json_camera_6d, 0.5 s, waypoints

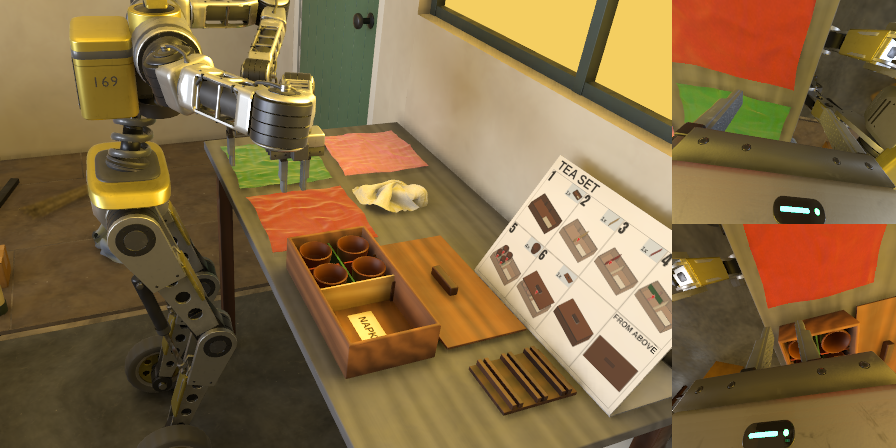R -89 -82 1316, -7 84 53, 94 -12 31, 31. L -190 -160 1510, -7 84 54, -93 14 -33, 108. Base. Camera 803, 7 -84 -53
{"right": {"position": [-0.089, -0.082, 1.316], "rotation": [-0.324, -0.524, 0.788, 0.944, -0.118, 0.309], "gripper": 0.031}, "left": {"position": [-0.190, -0.160, 1.510], "rotation": [0.348, 0.524, -0.777, -0.935, 0.136, -0.328], "gripper": 0.108}, "base": [0.000, 0.000, 0.000]}

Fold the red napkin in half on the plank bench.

{"right": {"position": [-0.119, 0.037, 1.390], "rotation": [-0.343, -0.520, 0.782, 0.937, -0.127, 0.327], "gripper": 0.031}, "left": {"position": [-0.196, -0.078, 1.561], "rotation": [0.349, 0.519, -0.780, -0.935, 0.135, -0.328], "gripper": 0.032}, "base": [0.000, 0.000, 0.000]}
